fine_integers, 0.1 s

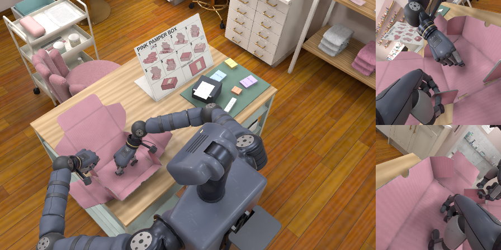R 508 -20 839, 1 2 -100, -1 100 2, 26, tips 16 19 106, 16 75 107, 6 43 74, -10 40 67, -21 39 60. L 588 102 908, 16 0 -99, -13 99 -2, 0, tips 17 -38 106, 19 -51 108, 7 -45 63, -10 -43 56, -22 -42 51. Base. Camera -181 371 2233, 39 -44 -81, -72 -69 3
50828,-2017,83865,-86,31315,258,2574,1643,1855,10630,1624,7513,10749,632,4345,7411,-1015,3980,6656,-2149,3928,5996,58796,10241,90839,-1907,29733,-134,0,1719,-3759,10570,1915,-5146,10772,662,-4534,6254,-1006,-4327,5564,-2188,-4176,5096,0,0,0

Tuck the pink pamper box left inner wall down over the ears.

50732,-2409,81956,-139,31411,-41,2678,1547,1973,10820,1524,7915,11149,613,4321,7384,-1020,4001,6714,-2087,3853,5947,57097,9523,89836,-3710,29277,-319,0,1980,-5139,9698,2256,-3737,9752,660,-4536,6246,-1018,-4356,5540,-2148,-4175,5098,-3,2,1
